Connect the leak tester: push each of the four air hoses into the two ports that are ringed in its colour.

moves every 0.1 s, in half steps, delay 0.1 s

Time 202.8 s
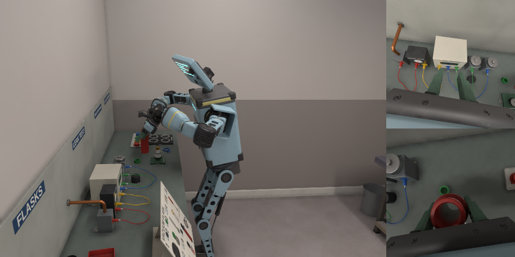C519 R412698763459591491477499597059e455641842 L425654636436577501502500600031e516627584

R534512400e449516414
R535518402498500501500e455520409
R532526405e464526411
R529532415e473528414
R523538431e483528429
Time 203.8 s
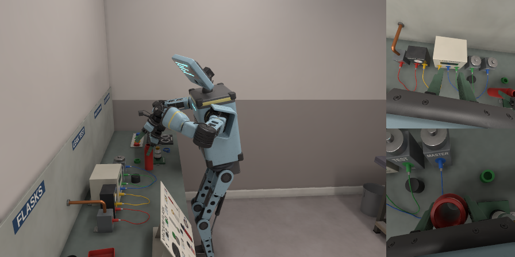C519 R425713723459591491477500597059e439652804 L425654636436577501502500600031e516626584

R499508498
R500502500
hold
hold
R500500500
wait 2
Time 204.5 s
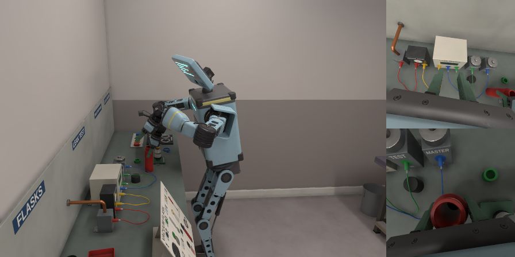C519 R425715722459591491477500597059e439654803 L425654636436577501502500600031e516627584

hold
R500500500500500500528
hold
hold
hold
hold
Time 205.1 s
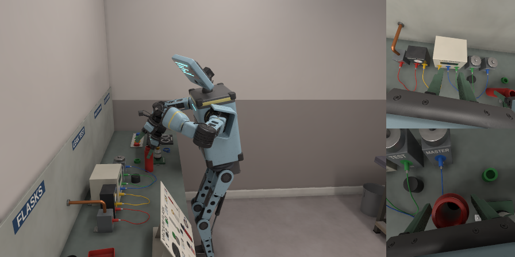C519 R425715722459591491477500597087e439654803 L425654636436577501502500600031e516627584

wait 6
R502500499
hold
hold
hold
R500494500
R498482501
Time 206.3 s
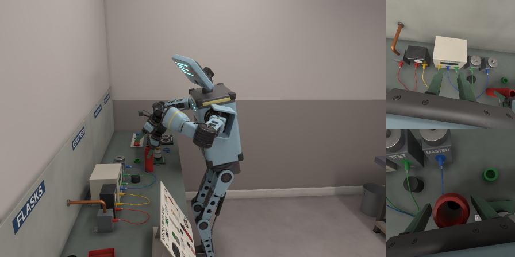C519 R425715722459591491477500597087e439654803 L425654636436577501502500600031e516627584

R498460501
R498442501500500500460
R490430500499498498460
R476426500497494499467e495452513
R457436500494488499500
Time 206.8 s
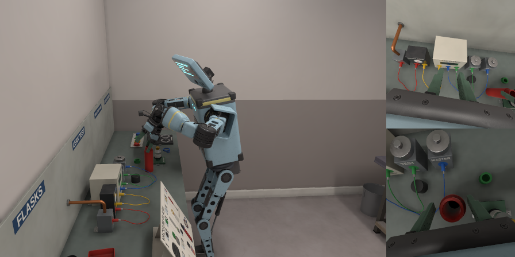C519 R424703722459591490477500597063e438648804 L425654636436577501502500600031e516627584

R438450501493484497500
R419468502492480496500
R407476502489476495500
R410472503488474493500
R421460505489474495500
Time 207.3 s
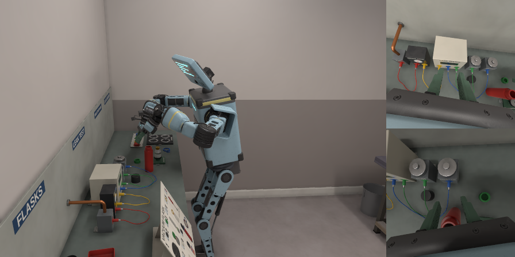C519 R406691723464591477461508592045e439641811 L425654636436577501502500600031e516627584

R434444506488474496500
R444430507488474493500
R452420508490474492500e498468497
R461418507491474494500
R468428507492478496500
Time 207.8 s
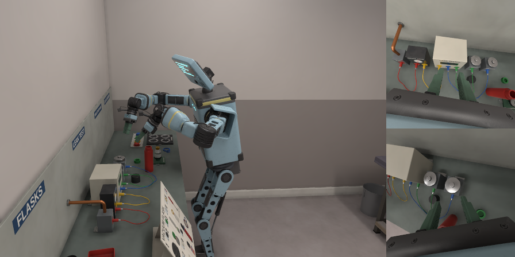C519 R389674724478589460441520578045e439636812 L425654636436577501502500600031e516627584

R477444506494482495500
R483460504495488496500
R489476502499494498500
R496490501500496500500
hold
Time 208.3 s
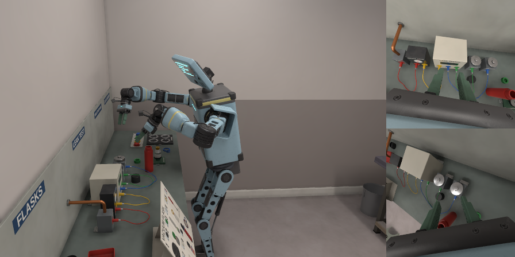C519 R383660726487587453431526568045e438632809 L425654636436577501502500600031e516627584

hold
hold
B500501501
B500505504
B500510509
B499515513
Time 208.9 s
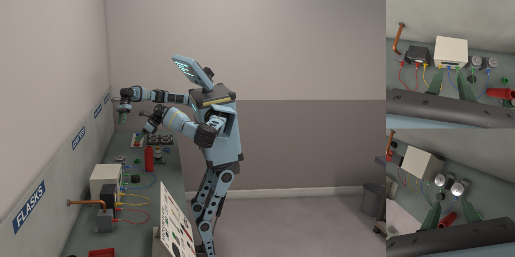C519 R383660724488587453430526567045e437632807 L426654634436577501502500600031e517627583

B499519518
B498523521
B498527525
B498531528
B498533530
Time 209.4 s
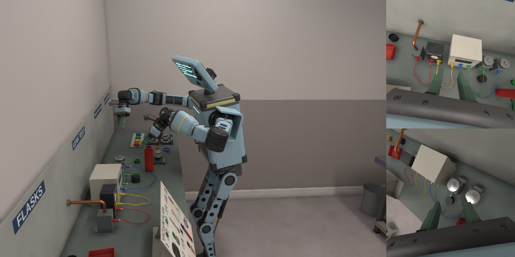C519 R386660700492587452425526561045e434632789 L436654614436577496494500600031e529627572

B498535532
B497536533
B497537533
B497536533
B498535533
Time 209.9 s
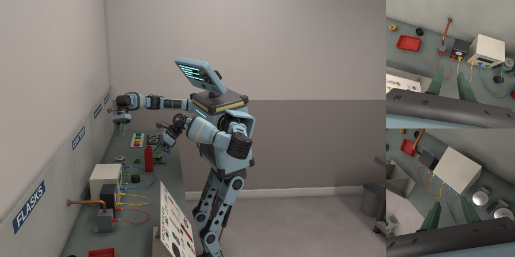C519 R396660663497587451418526551045e432632759 L456654584437577488482500598031e553627554

B498534531
B498532529
B498529526
B498525523
B498521519
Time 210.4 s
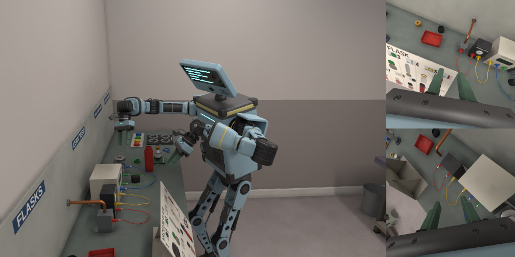C519 R408660631503587451413526542045e434632729 L477654559439577481471500596031e577627540

B499516515
B500511510
B500506506
B500503503
B501504504
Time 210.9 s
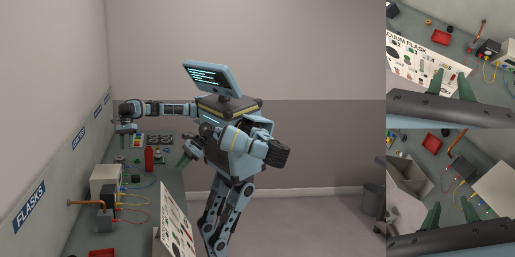C519 R414660619505587452411526538045e436632717 L485654550440577479467500594031e588627535

B503508508
B505514513
B506520518
B507524522
B508528525
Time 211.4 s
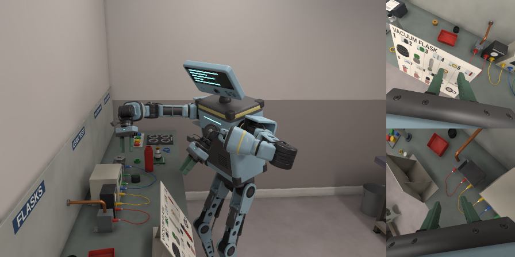C519 R418660606507587452410526534045e435632706 L492654541441577476462500593031e595627530

B510531528
B510533531
B511535533
B511537534
B511538535
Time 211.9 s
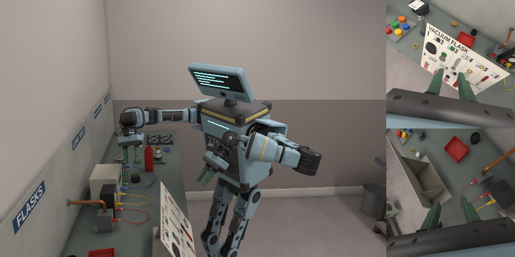C519 R431660573513587453406526524045e437632676 L512654517444577469452500588031e615627519

B511537535
B510535533
B510533531
R498500504 B510531529
B509528526
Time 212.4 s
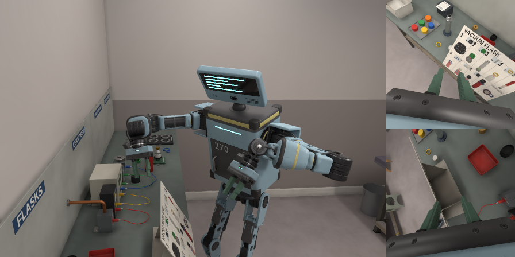C519 R450660539518587455404526512045e443632641 L538654493448577462441500581031e639627508

B507525522
B506520518
B505515514
B503510510
hold
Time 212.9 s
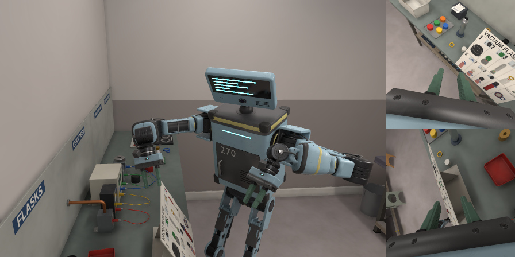C519 R463660520521587456404526505045e449632620 L554654481451577459436500577031e655627503

hold
hold
hold
hold
hold
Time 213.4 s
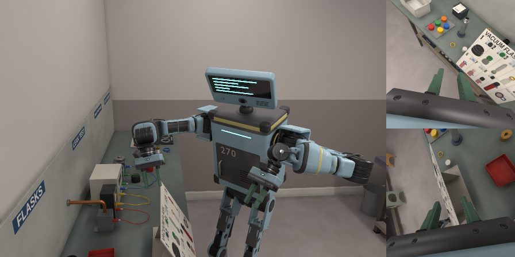C519 R463660520522587456404526504045e450632618 L554654481451577459435500576031e657627502

hold
hold
R501502497501498497500
R501506494499498496500
R503512491500496493500
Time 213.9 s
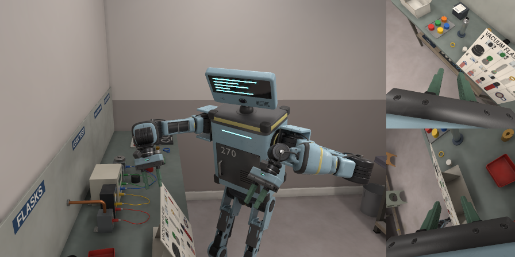C519 R463660519523587457404528503045e450632618 L554654481451577459435500576031e657627502

R505516487499494488500
R508520480500490483500
R508526476501488480500
R508532476501488480500
R508534480501490480500
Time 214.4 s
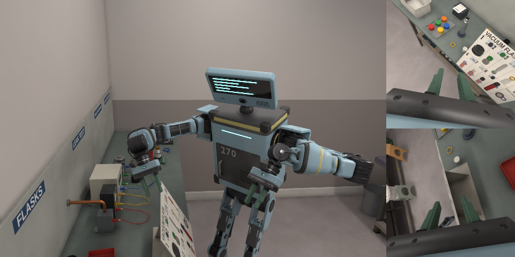C519 R465665515539583459409541496045e453636612 L555654481451577459435500576031e657627502

R506532484502492484500
R504530488500494490500
R503524493501496494500
R502516496
R502506499
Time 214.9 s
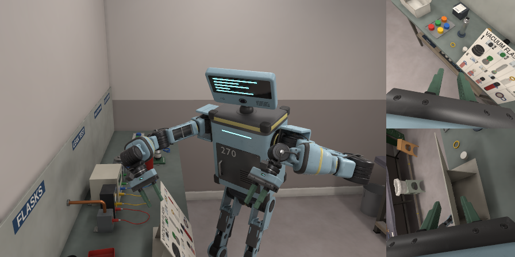C519 R466673511550578463414551491045e459641605 L555654481451577459435500576031e657627502

hold
hold
hold
R502506499
R506512501499500498500
R513520501
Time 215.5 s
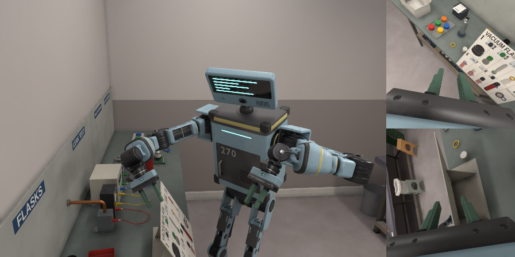C519 R466674511550578463414550491045e459642605 L555654481451577459435500576031e657627502

R516528502
R519532499
R519534499
R520532501
R518530502
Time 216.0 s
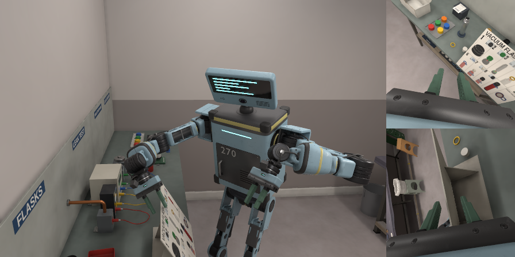C519 R470681511550578463414551491045e458647607 L555654481451577459435500576031e657627502

R513522501e496508508
R507514500500502500500e496502505
R503508501
hold
hold
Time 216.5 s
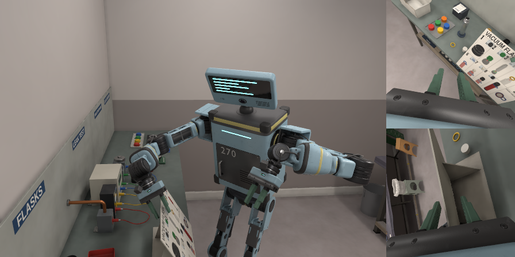C519 R473687511550578462414551492045e458649608 L555654481451577459435500576031e657627502

hold
R502500499500500500460
R502500499500500500460
R500500500500500500460
R498500501500500500471
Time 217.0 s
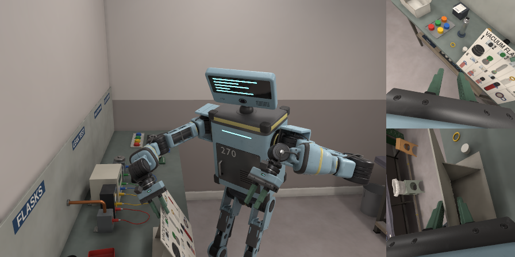C519 R474687511550578462414551492022e458650608 L555654481451577459435500576031e657627502

hold
hold
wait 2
R498496501
R499490503
R498480511
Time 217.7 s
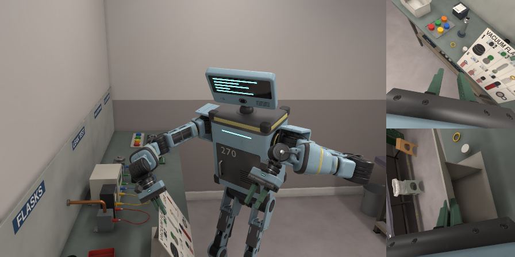C519 R474686511550578462414551491003e458650608 L555654481451577459435500576031e657627502

R499472523
R495470539
R492470556500498500500
R490478574
R490486589
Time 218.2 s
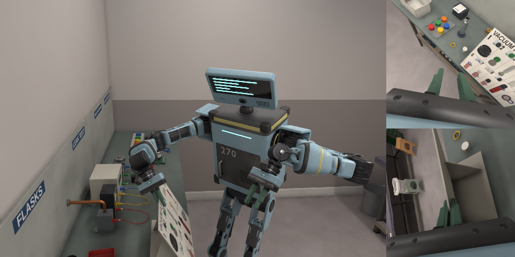C519 R472680520549578462414550491003e452648616 L555654481451577459435500576031e657627502

R488492600501500497500e460502597
R489494604e468500602
R488498607e474502605
R488498607e481500604
R487502606e489498604
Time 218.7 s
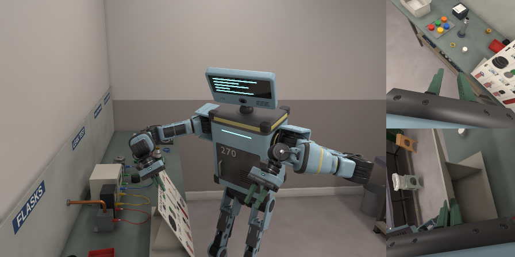C519 R470678546549578462414550491003e442649643 L554654481451577459436500576031e657627502

R489500604e495492603
R489504602
R488510593
R487516577
R489522563
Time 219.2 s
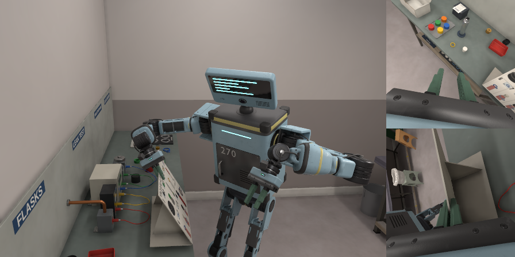C519 R466680574549578462414550491003e442647671 L555654481451577459436500576031e657627502

R492526544
R493524529
R496520515
R497516507
R498508501
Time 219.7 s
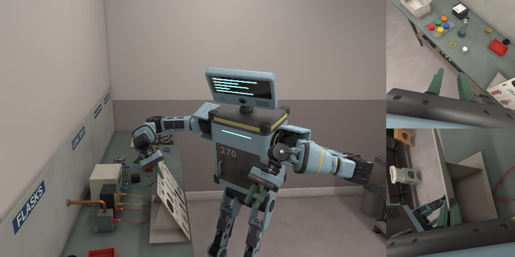C519 R464686585550578462414550491003e444647682 L555654481451577459435500576031e657627502

R498502501502500499500
hold
R500502500
R500498500
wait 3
R500500500500500500540
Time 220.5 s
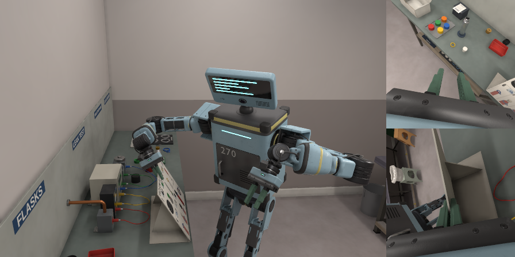C519 R464687585550578462414550491003e444647682 L554654481451577459435500576031e657627502

R500500500500500500540
R500500500500500500540
R500500500500500500527
hold
hold
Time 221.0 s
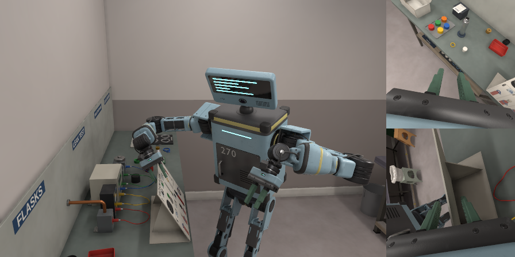C519 R464687585550578462414550491045e444647682 L555654481451577459435500576031e657627502

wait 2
R496496501 L500500500500500500538
R490488500502500499500
R484472498
R481456496500500500525
R483442497499500503500
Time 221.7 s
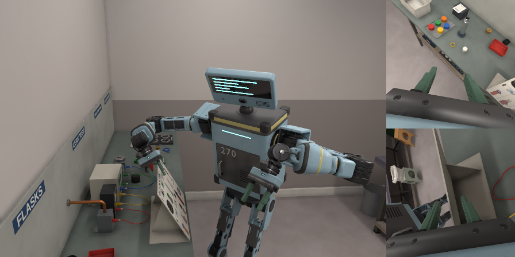C519 R462682585550578463414551491045e444646682 L554654481451577459435500576068e657627502

R494430499499500506500
R512424499500500510500
R530424501499500513500
R548426503498500516500
R561428504498500516500
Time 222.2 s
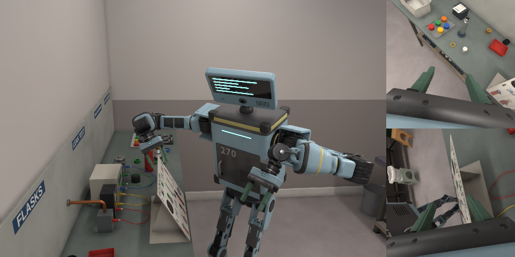C519 R464663585543582462410543491070e443641680 L554654481451577459435500576069e657627502

R564430505497500517500e495468482
R561436504498500516500
R551444504499500513500
R539458505500500510500
R528470503498500508500
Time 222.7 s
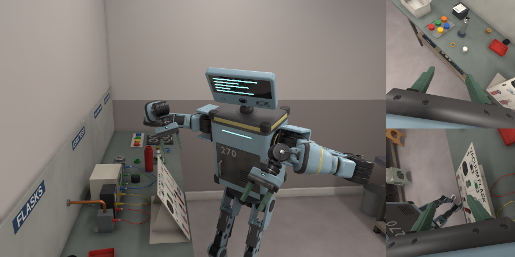C519 R480646586531587461405529491070e441634674 L555654481451577459435500576069e657627502

R517482500
R507492500
hold
R500500500
hold
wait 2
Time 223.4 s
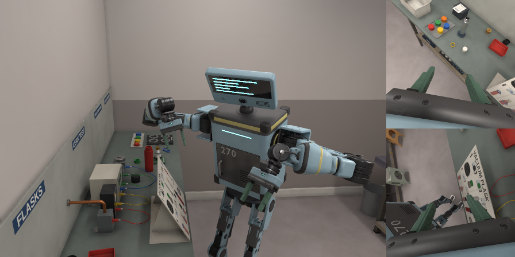C519 R483643587528587460404527490070e441631671 L555654481451577459435500576069e657627502

hold
L503500501
hold
hold
hold
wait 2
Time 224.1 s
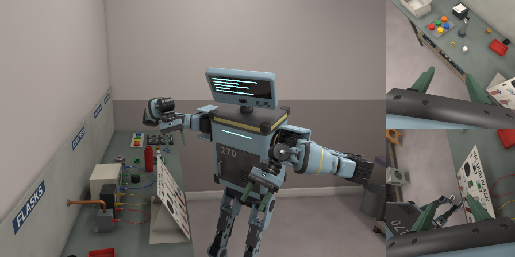C519 R483643587528587460404527490070e441631671 L555654481451577459435500576069e657627503

hold
hold
hold
hold
hold
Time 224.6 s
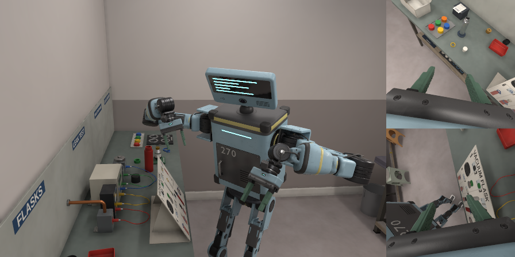C519 R483643587528587460404527490070e441631671 L555654481451577459435500576069e657627503

done
